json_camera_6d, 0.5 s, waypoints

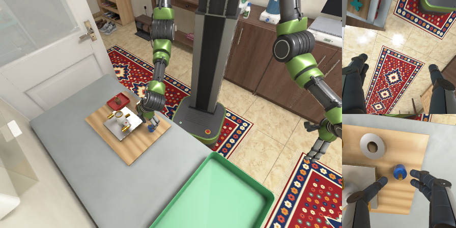R -118 52 903, 5 59 80, 85 39 -35, 48, tips 0 -33 145, 12 31 146, -12 32 147. L 604 127 724, 5 59 80, 41 -75 53, 126, tips 0 75 145, 12 -74 147, -12 -74 147. Base. Camera 828, -5 -59 -80
{"right": {"position": [-0.118, 0.052, 0.903], "rotation": [0.522, -0.702, 0.483, 0.851, 0.394, -0.347], "gripper": 0.048, "thumb": [0.000, -0.033, 0.145], "index": [0.012, 0.031, 0.146], "middle": [-0.012, 0.032, 0.147]}, "left": {"position": [0.604, 0.127, 0.724], "rotation": [-0.912, -0.299, 0.281, 0.407, -0.747, 0.526], "gripper": 0.126, "thumb": [0.000, 0.075, 0.145], "index": [0.012, -0.074, 0.147], "middle": [-0.012, -0.074, 0.147]}, "base": [0.000, 0.000, 0.000]}

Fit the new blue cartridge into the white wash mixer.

{"right": {"position": [-0.117, 0.070, 0.928], "rotation": [0.536, -0.693, 0.482, 0.843, 0.406, -0.354], "gripper": 0.024, "thumb": [0.000, -0.021, 0.145], "index": [0.012, 0.020, 0.146], "middle": [-0.012, 0.020, 0.147]}, "left": {"position": [0.604, 0.127, 0.724], "rotation": [-0.912, -0.298, 0.281, 0.407, -0.747, 0.526], "gripper": 0.126, "thumb": [0.000, 0.075, 0.145], "index": [0.012, -0.074, 0.147], "middle": [-0.012, -0.074, 0.147]}, "base": [0.000, 0.000, 0.000]}
